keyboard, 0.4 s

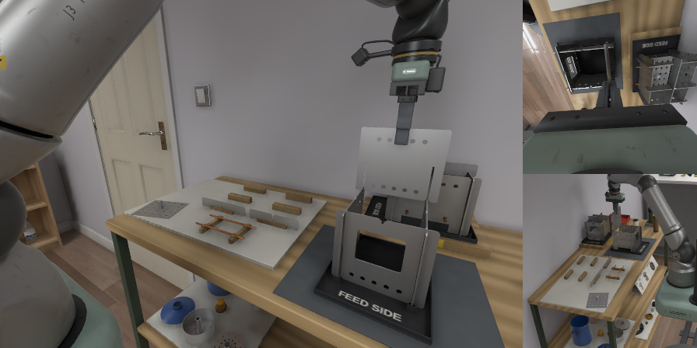R 254 64 428, 0 100 0, 56 0 83, 2. Base. Camera 304, -1 29 96, 100 2 0

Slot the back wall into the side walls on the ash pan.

> f54 x2
